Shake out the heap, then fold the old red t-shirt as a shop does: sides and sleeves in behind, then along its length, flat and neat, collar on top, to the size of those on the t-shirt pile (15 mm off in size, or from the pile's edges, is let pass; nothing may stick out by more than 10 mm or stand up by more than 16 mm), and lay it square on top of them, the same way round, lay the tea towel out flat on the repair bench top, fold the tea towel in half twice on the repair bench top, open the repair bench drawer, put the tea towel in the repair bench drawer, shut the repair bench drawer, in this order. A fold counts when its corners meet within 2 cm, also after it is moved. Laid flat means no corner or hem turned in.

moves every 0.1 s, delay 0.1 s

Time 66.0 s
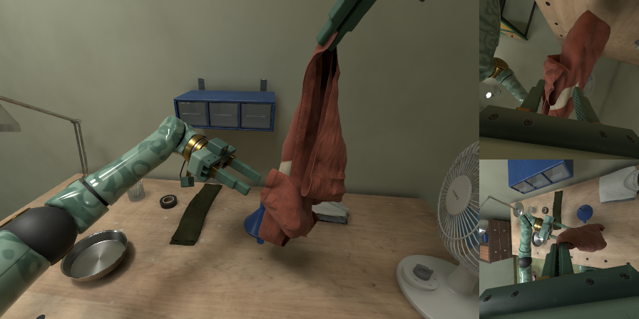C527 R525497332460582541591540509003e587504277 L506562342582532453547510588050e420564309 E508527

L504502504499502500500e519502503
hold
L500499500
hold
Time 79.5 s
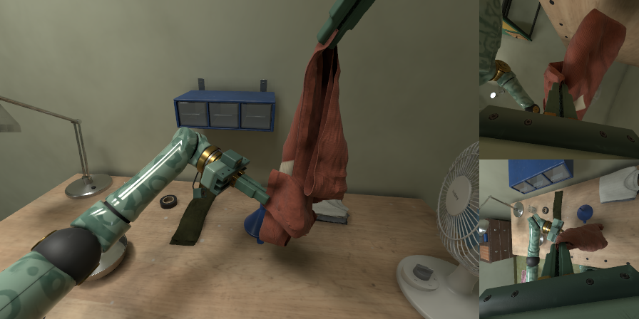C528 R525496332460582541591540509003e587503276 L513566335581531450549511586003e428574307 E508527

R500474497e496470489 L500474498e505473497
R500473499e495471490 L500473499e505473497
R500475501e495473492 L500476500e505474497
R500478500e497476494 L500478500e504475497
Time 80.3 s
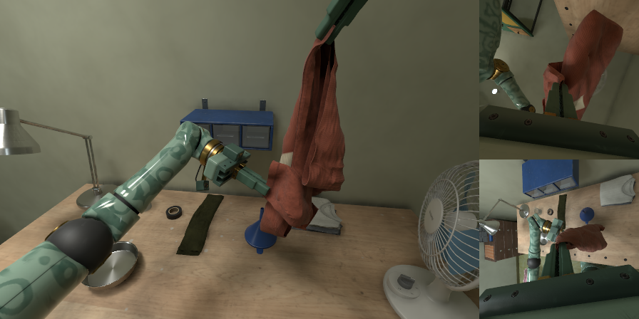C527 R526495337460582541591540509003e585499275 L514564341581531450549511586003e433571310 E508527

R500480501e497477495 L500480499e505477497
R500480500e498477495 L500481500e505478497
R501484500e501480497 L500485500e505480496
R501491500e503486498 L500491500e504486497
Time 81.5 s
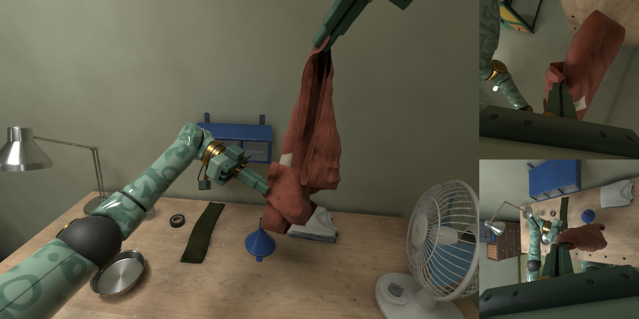C527 R527497341460582541591540509003e585498276 L514567344581531450549511586003e436571311 E508527

hold
hold
hold
hold
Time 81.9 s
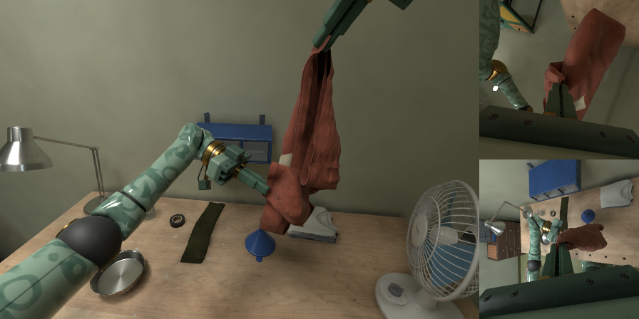C527 R527497341460582541591540509003e585498275 L514567344581531450549511586003e436571311 E508527

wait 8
R502502498498502501500 L498498499501499502500
R504506496496505502500 L495496498502499504500
R506511494494508504500 L493494497504498506500
R508514492493511506500 L491494497505497508500
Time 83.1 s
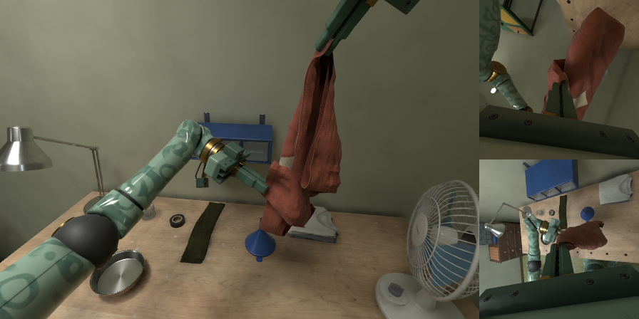C527 R528499340460583540591542503003e586499275 L513566344580535452548511587003e434570311 E508527

R509515492492512506500 L490493496506497509500
R509516492492511506500 L490493496506497509500
R508516492492511506500 L490492496505496509500
R507516492491511505500 L490492497505496509500
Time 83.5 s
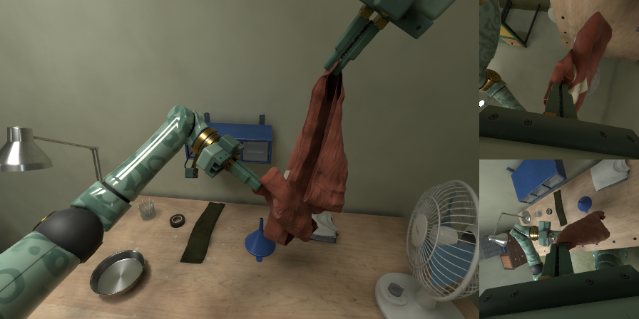C527 R532506337459583537585549482003e593504275 L509563343577550460542509590003e428567312 E508527

R507517492491511505500 L489492496506497509500
R507517492492512506500 L489493496506497509500
R507517492492512506500 L489493496506497508500
R506517493492511506500 L489492496505497508500
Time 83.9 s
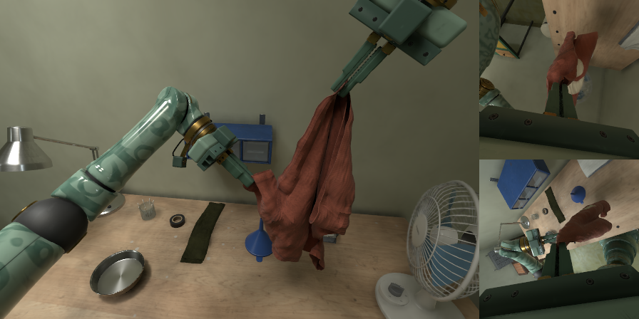C527 R535514334458584534575553461003e600509275 L504560341571563469536506593003e423562312 E508527

R505517493492511505500 L489492496505497509500
R505518493492511505500 L488493496506497509500
R505518493492511506500 L488492495506497509500
R505518493492512506500 L488492495505497509500
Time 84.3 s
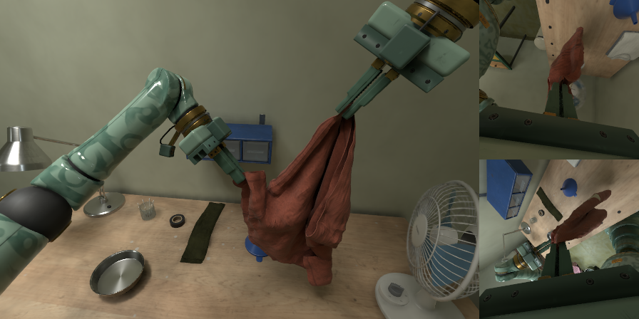C527 R537522332457585531563553443003e605515274 L499557340563574478530503595003e418556312 E508527

R504518492491512506500 L489492495505497509500
R504519492491511506500 L488492495506497509500
R504519493492511505500 L488492495506497509500
R503519493492511505500 L487492495506497509500
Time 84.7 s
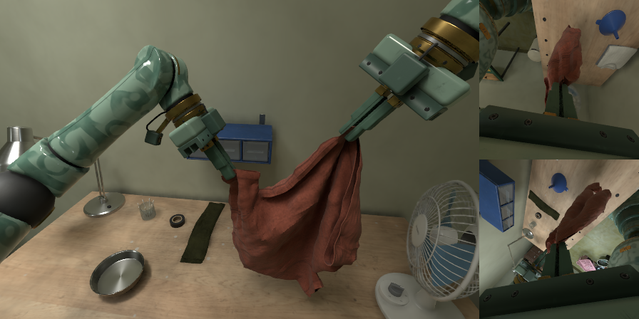C527 R539530329454584528546549426003e610521273 L494554338553584488526498597003e415549311 E508527

R503519493492511506500 L487492495505497509500
R503520493492511506500 L487492495505496509500
R503521493491512506500 L488492495506496508500
R503521493491512506500 L487491494506497508500
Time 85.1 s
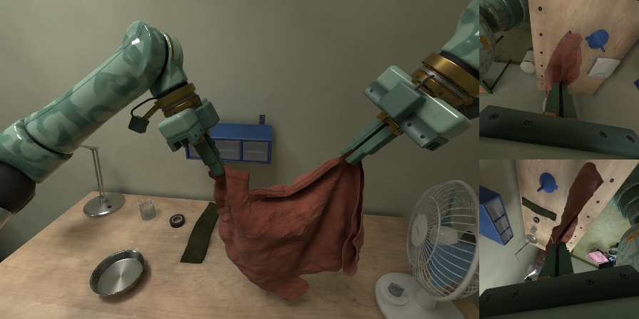C527 R541539326452584526529543414003e615528271 L488551336542591498520493598003e411541310 E508527

R502521493492511505500 L487491494505497509500
R502521494492511505500 L487492494505497509500
R502521494492511506500 L487492494506497509500
R502521493492511506500 L486491494506497509500
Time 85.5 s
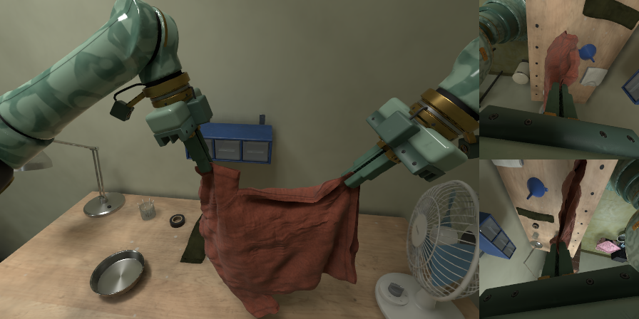C527 R542548324449583524509533406003e619535268 L483547334530595507517487598003e408534308 E508527

R501522493492511505500 L486491494505497509500
R501521494492511505500 L487492494505497509500
R501517495494509504500 L489493495504497507500
R501512496496507503500 L492495496503498505500
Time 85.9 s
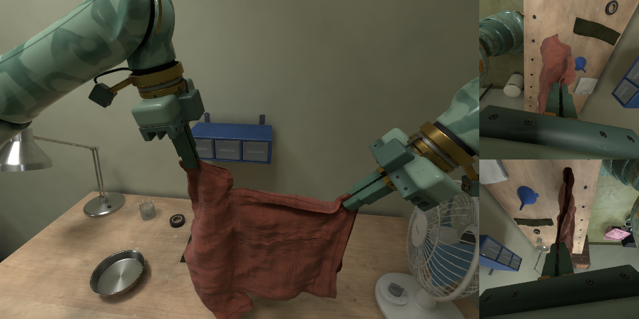C527 R543558321446581523491521403003e622542265 L477544331517597516515481597003e406525305 E508527

R500506498 L496497498502499503500
R500502499499501501500 L498499499
hold
hold
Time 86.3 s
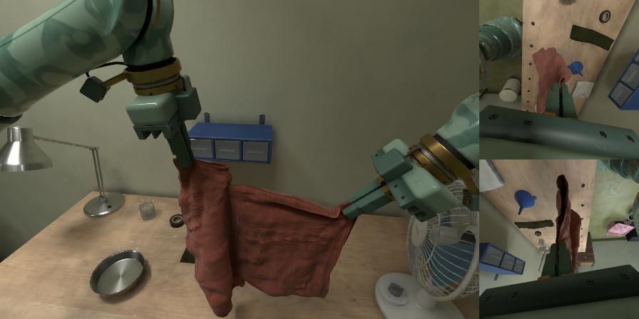C527 R543560321445580523486518403003e623545263 L475543331513597519514479597003e406522304 E508527

hold
hold
hold
hold
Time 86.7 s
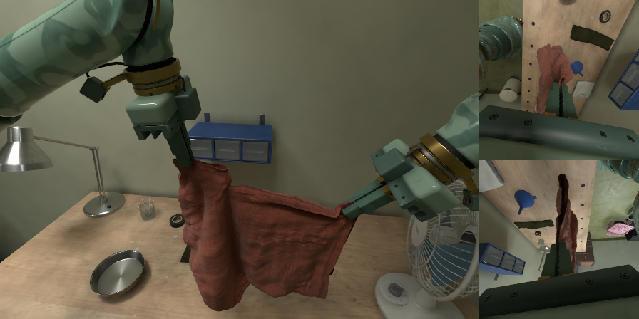C527 R543560321445580523486518403003e623545263 L475543331513597519514480597003e406522304 E508527

E498505
E491526
E481554
E473577
